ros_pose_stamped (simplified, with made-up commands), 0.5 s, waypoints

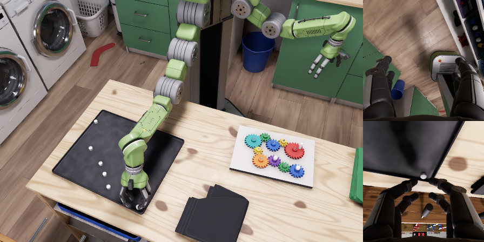R 506 -734 58, 29 -26 -92, 66 75 0, 21, tips 18 -19 146, 18 19 146, -18 19 147, -18 -19 147. L 397 349 97, 0 0 -100, 0 -100 0, 126, tips 18 74 147, 18 -74 147, -18 -74 147, -18 74 147. Base. Camera 1037 -808 1148, -55 30 -78, 52 85 -4
right_pose: {position: {x: 0.5060, y: -0.7345, z: 0.0581}, orientation: {x: 0.345, y: 0.917, z: -0.069, w: 0.186}}
right_gripper: {position: 0.0215}
right_thumb: {thumb_x: 0.0184, thumb_y: -0.0189, thumb_z: 0.1464}
right_index: {index_x: 0.0184, index_y: 0.0185, index_z: 0.1465}
right_middle: {middle_x: -0.0184, middle_y: 0.0189, middle_z: 0.1465}
right_ring: {ring_x: -0.0184, ring_y: -0.0190, ring_z: 0.1466}
left_pose: {position: {x: 0.3974, y: 0.3490, z: 0.0973}, orientation: {x: -1.000, y: 0.000, z: 0.001, w: 0.001}}
left_gripper: {position: 0.1261}
left_thumb: {thumb_x: 0.0184, thumb_y: 0.0740, thumb_z: 0.1466}
left_index: {index_x: 0.0184, index_y: -0.0741, index_z: 0.1465}
left_middle: {middle_x: -0.0184, middle_y: -0.0741, middle_z: 0.1465}
left_ring: {ring_x: -0.0184, ring_y: 0.0741, ring_z: 0.1465}
base: {forward: 0.0000, left: 0.0000, turn_left: 0.000}

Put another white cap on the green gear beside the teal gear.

right_pose: {position: {x: 0.5175, y: -0.7416, z: 0.0353}, orientation: {x: 0.311, y: 0.930, z: -0.063, w: 0.188}}
right_gripper: {position: 0.0212}
right_thumb: {thumb_x: 0.0184, thumb_y: -0.0186, thumb_z: 0.1464}
right_index: {index_x: 0.0184, index_y: 0.0176, index_z: 0.1464}
right_middle: {middle_x: -0.0184, middle_y: 0.0174, middle_z: 0.1465}
right_ring: {ring_x: -0.0184, ring_y: -0.0176, ring_z: 0.1466}
left_pose: {position: {x: 0.3974, y: 0.3489, z: 0.0974}, orientation: {x: -1.000, y: 0.000, z: 0.001, w: 0.000}}
base: {forward: 0.0000, left: 0.0001, turn_left: 0.000}
